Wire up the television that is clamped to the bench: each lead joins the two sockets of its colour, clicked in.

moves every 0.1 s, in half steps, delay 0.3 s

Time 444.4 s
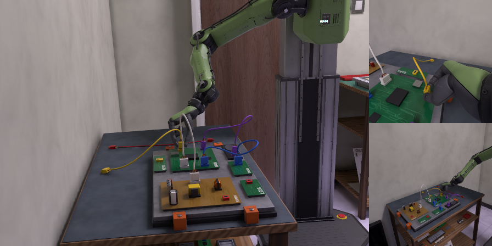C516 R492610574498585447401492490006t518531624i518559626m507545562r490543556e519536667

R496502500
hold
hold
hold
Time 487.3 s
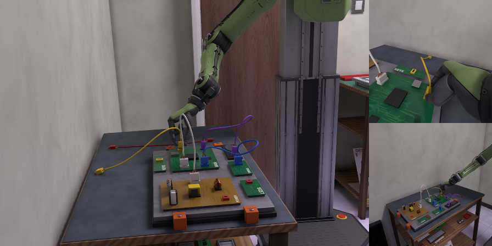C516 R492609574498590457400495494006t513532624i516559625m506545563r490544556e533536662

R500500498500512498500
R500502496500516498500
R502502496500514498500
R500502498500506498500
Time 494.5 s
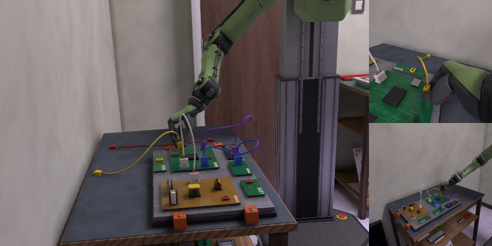C516 R492610574497592461400494493005t525532624i516559625m506545563r490544556e534537661

hold
hold
Rt492512496
hold
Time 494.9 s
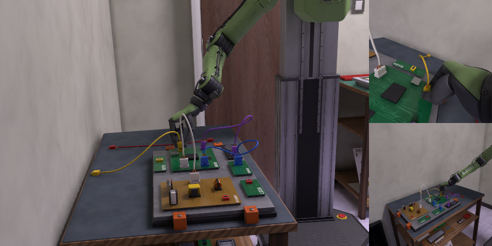C516 R492610574494595469401491491005t524533624i516560625m506545563r490544556e535538659

hold
hold
hold
hold
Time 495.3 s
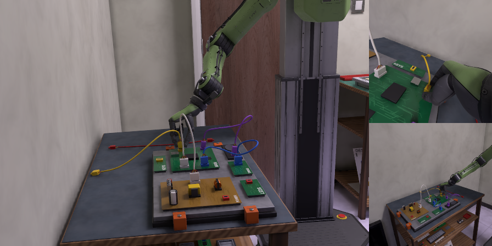C516 R492610574494595469401491491006t520532624i516560625m506545563r490544556e535538659

hold
Rt495513496
R498504504506500501500
R498504504510500503500
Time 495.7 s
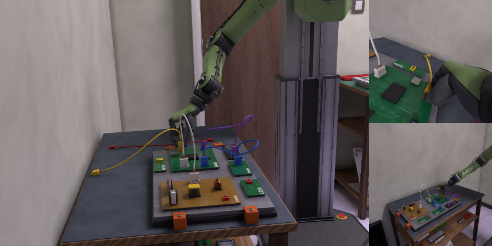C516 R492610574494595469401491491006t519532624i516560625m506545563r490544556e535538659

R498500500510500503500
R498498498510500503500t502513497i502487496
R500498496512500503500
R500500496512500503500
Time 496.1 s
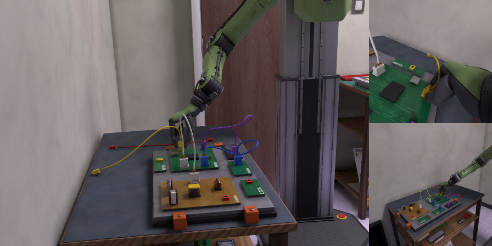C516 R492611575493596473401490491006t514531624i516560625m506545563r490544556e535539658

R500500498512500501500
R500500498512498501500
R500500498512498501500
R500500498510500501500
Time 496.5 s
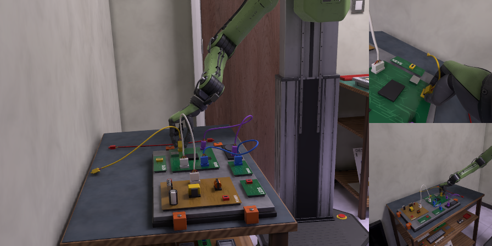C516 R492611575492598480401490490006t514531624i516560625m506545563r490544556e536540655

R500500498508500501500
hold
R500500498502500500500
hold
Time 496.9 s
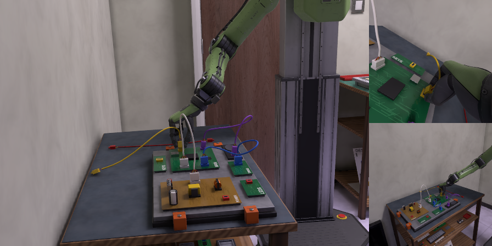C516 R492610575491599488401490488006t515531624i516560625m506545563r490544556e538541652

R500502500
hold
R500498500t502516495i503484494
R500482500502500504500t502520494i503481493
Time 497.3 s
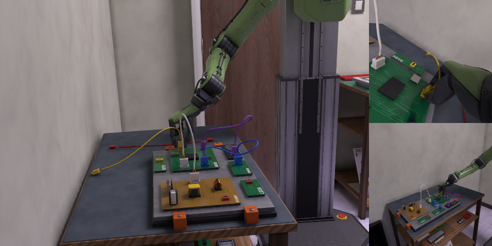C516 R492610574491599490401490488006t514531624i516560625m506545563r490544556e538541651

R496460504505500507500t502520493i503480492
R477438522518498516500
R458430546534498522500t503520493i504480492
R444440568546498523500
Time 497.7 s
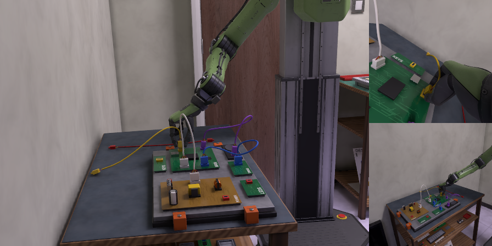C516 R492608574490599491401488488006t514532624i516560625m506545563r490544556e536540652

R438456581550500520500
R439474592551504516500
R444488598549508512500
R450500605547510508500
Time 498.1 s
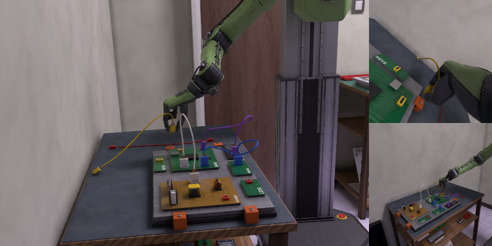C516 R482596586476596515404478482005t514532624i518560626m506545563r490544556e529532655

R455506608546512503500
R461514612544512501500
R465522613542510499500
R471526613541508495500
